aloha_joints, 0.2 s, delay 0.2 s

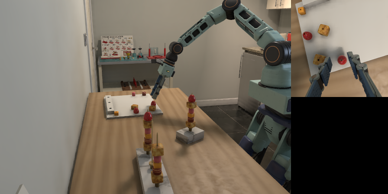R joints 74 53 50 101 -51 27 1, 544 -312 86, 42 -1 -91, -2 -100 0, 44. Torso joints 405. Base. Camera 793 1010 504, -14 -94 -31, -99 15 -1
[1.290, 0.921, 0.871, 1.769, -0.897, 0.463, 0.010, 0.32, 0.405, 0.000, 0.000, 0.000]

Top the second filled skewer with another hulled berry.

[1.273, 0.954, 0.839, 1.768, -0.945, 0.430, 0.040, 0.32, 0.405, 0.000, 0.000, 0.000]
